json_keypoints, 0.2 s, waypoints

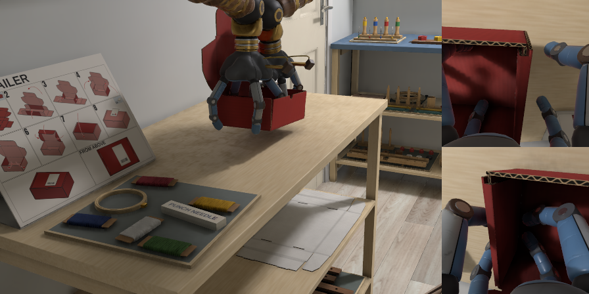R 572 -139 54, 2 -19 -98, 65 74 -13, 40, tips 0 -32 175, 27 2 173, 2 27 173, -24 -6 176. L 556 78 79, 0 10 -100, -75 66 7, 137, tips 0 71 179, 89 -5 177, 3 -85 177, -71 0 179. Base. Camera -83 1254 485, 49 -81 -33, -86 -51 -5
{"right": {"points": [569.8, -116.0, 171.4, 552.0, -161.1, 57.6, 591.3, -116.4, 49.6], "thumb": [0.0, -32.3, 174.9], "index": [26.6, 2.4, 173.3], "middle": [1.6, 27.4, 173.1], "ring": [-24.4, -5.9, 175.7]}, "left": {"points": [556.3, 66.4, 198.7, 497.2, 129.7, 84.4, 615.3, 26.8, 74.1], "thumb": [0.0, 71.0, 179.2], "index": [89.4, -4.7, 177.0], "middle": [3.2, -85.5, 177.4], "ring": [-70.6, 0.2, 179.0]}, "base": [0.0, 0.0, 0.000]}

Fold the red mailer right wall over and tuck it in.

{"right": {"points": [567.4, -116.8, 207.7, 540.6, -171.8, 95.8, 597.2, -107.6, 84.1], "thumb": [0.0, -44.3, 178.8], "index": [41.6, 0.4, 178.3], "middle": [0.7, 40.5, 177.6], "ring": [-48.4, 0.1, 177.7]}, "left": {"points": [550.9, 74.0, 252.0, 490.5, 139.0, 138.5, 610.2, 34.4, 126.9], "thumb": [0.0, 71.6, 179.2], "index": [87.4, 1.3, 177.0], "middle": [-1.9, -86.5, 177.4], "ring": [-72.3, 0.2, 179.0]}, "base": [-0.2, 0.0, 0.000]}
